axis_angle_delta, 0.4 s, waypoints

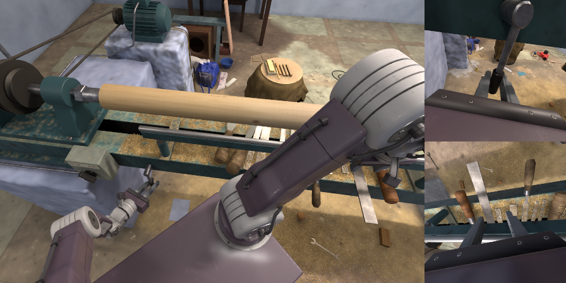R -46 -595 997, 0 -32 -95, 69 69 -24, 50. L 474 -63 658, 39 -85 -34, -91 -42 0, 22. Camera -4 -45 1574, 45 -34 -83, -60 -80 0

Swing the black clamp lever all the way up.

right position: 0.0 0.0 0.0
left position: 0.6 0.4 0.1; rotation: 0.65 -0.75 0.16 2.9; gripper: 1.4
